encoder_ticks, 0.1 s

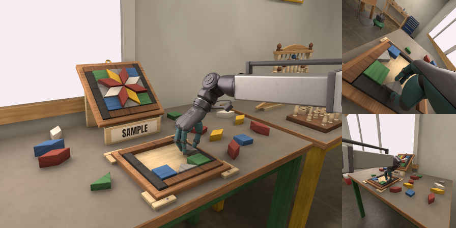R joints -19 80 234 38 -78 -88, 675 342 882, -2 0 -100, -18 98 0, 30, tips 15 24 121, 24 69 123, 6 69 123, -8 29 64, -17 31 56. Torso joints 703. Base. Camera -7 728 1281, 85 -39 -34, -40 -91 5
1827,2961,234,2480,1166,1045,30,15,24,121,24,69,123,6,69,123,-8,29,64,-17,31,56,703,0,0,2048

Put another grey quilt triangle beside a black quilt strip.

1830,2967,233,2480,1160,1047,48,15,13,122,24,79,123,6,80,123,-8,28,68,-17,31,60,703,0,0,2048
